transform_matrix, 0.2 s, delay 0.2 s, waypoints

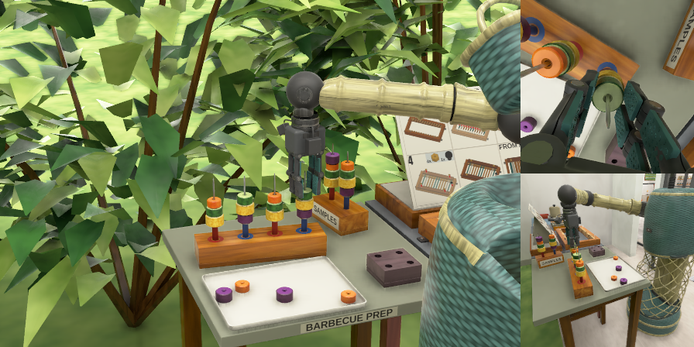R 798 79 168, 0 0 -100, 11 -99 0, 32. Camera -918 760 891, 89 -30 -35, -32 -95 -1
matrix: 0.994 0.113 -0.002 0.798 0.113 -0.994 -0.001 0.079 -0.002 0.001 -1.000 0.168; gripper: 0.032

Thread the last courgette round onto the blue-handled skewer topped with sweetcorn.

matrix: 0.994 0.112 -0.004 0.799 0.112 -0.994 -0.002 0.079 -0.004 0.002 -1.000 0.167; gripper: 0.047
